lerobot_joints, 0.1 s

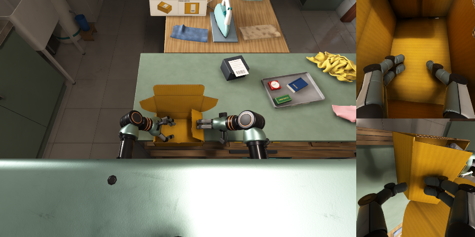R joints -16 4 111 42 -79 -96, 380 -115 940, 23 60 -76, -17 80 58, 30, tips 0 -24 129, 12 23 129, -12 23 130. L joints -9 -9 91 33 -78 -9, 382 33 873, 11 -65 -75, -99 -2 -12, 44, tips 0 31 145, 12 -30 146, -12 -30 146. Torso joints 890. Base. Head 0 66. Camera 107 -2 1628, 41 0 -91, 0 -100 0
{"right_j1.pos": -16.1, "right_j2.pos": 4.3, "right_j3.pos": 110.5, "right_j4.pos": 41.6, "right_j5.pos": -79.1, "right_j6.pos": -96.2, "right_grip.pos": 24, "right_thumb_x.pos": 0.0, "right_thumb_y.pos": -24.0, "right_thumb_z.pos": 129.2, "right_index_x.pos": 11.5, "right_index_y.pos": 23.4, "right_index_z.pos": 129.0, "right_middle_x.pos": -11.5, "right_middle_y.pos": 22.8, "right_middle_z.pos": 130.2, "left_j1.pos": -9.0, "left_j2.pos": -8.5, "left_j3.pos": 91.0, "left_j4.pos": 33.4, "left_j5.pos": -77.9, "left_j6.pos": -9.2, "left_grip.pos": 35, "left_thumb_x.pos": 0.0, "left_thumb_y.pos": 30.9, "left_thumb_z.pos": 145.0, "left_index_x.pos": 11.5, "left_index_y.pos": -30.4, "left_index_z.pos": 146.1, "left_middle_x.pos": -11.5, "left_middle_y.pos": -29.7, "left_middle_z.pos": 146.0, "t1.pos": 889.6, "forward.pos": 0.0, "left.pos": 0.0, "turn_left.pos": 0.0, "pan.pos": 0.1, "tilt.pos": 65.9}

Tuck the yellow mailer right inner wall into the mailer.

{"right_j1.pos": -18.3, "right_j2.pos": -1.3, "right_j3.pos": 111.8, "right_j4.pos": 33.1, "right_j5.pos": -76.1, "right_j6.pos": -99.6, "right_grip.pos": 25, "right_thumb_x.pos": 0.0, "right_thumb_y.pos": -24.0, "right_thumb_z.pos": 129.2, "right_index_x.pos": 11.5, "right_index_y.pos": 26.9, "right_index_z.pos": 130.6, "right_middle_x.pos": -11.5, "right_middle_y.pos": 22.9, "right_middle_z.pos": 130.1, "left_j1.pos": -9.0, "left_j2.pos": -7.8, "left_j3.pos": 88.6, "left_j4.pos": 35.6, "left_j5.pos": -75.9, "left_j6.pos": -11.5, "left_grip.pos": 39, "left_thumb_x.pos": 0.0, "left_thumb_y.pos": 35.3, "left_thumb_z.pos": 146.8, "left_index_x.pos": 11.5, "left_index_y.pos": -30.9, "left_index_z.pos": 146.0, "left_middle_x.pos": -11.5, "left_middle_y.pos": -30.1, "left_middle_z.pos": 146.4, "t1.pos": 888.5, "forward.pos": 0.0, "left.pos": 0.1, "turn_left.pos": 0.0, "pan.pos": 0.3, "tilt.pos": 65.9}
